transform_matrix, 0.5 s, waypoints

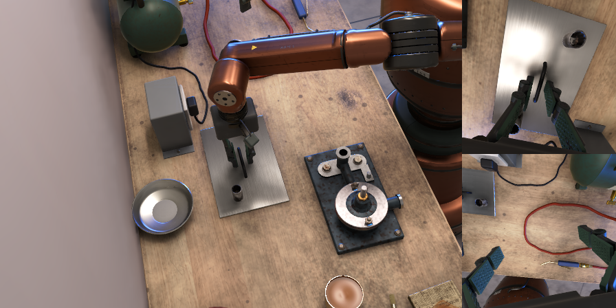R 574 -276 259, 0 0 -100, 0 -100 0, 138. L 748 -6 33, 0 0 -100, 93 -38 0, 25. Camera 1072 663 1146, -23 -51 -83, -82 55 -12
right matrix: 1.000 0.000 -0.002 0.574 0.000 -1.000 0.001 -0.276 -0.002 -0.001 -1.000 0.259; gripper: 0.138
left matrix: 0.375 0.927 0.002 0.748 0.927 -0.375 0.004 -0.006 0.005 0.000 -1.000 0.033; gripper: 0.025

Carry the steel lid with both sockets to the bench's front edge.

right matrix: 1.000 0.000 -0.001 0.574 0.000 -1.000 0.001 -0.276 -0.001 -0.001 -1.000 0.259
left matrix: 0.375 0.927 0.004 0.748 0.927 -0.375 0.003 -0.005 0.004 0.003 -1.000 0.033; gripper: 0.000
